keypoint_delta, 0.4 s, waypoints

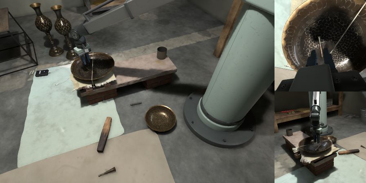R -372 731 947, 0 100 0, 70 0 72, 22. Camera 1036, -1 74 67, 100 2 0

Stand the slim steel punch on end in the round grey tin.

R501564498500501501500501501
